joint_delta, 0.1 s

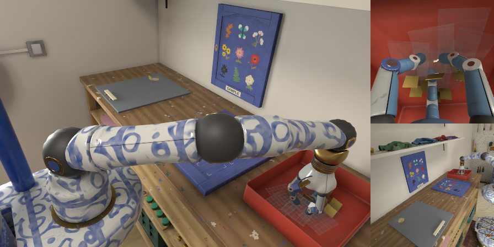R joints 53 70 53 53 -50 75 -65, 590 -329 29, 1 1 -100, 59 81 2, 27, tips 0 -22 146, 19 11 146, -19 11 146. Torso joints 494. Base. Camera 10 -493 593, 51 68 -53, 81 -59 3

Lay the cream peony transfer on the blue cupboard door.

R499491502495506511497501t500500500i500500500m500500500 B500500500
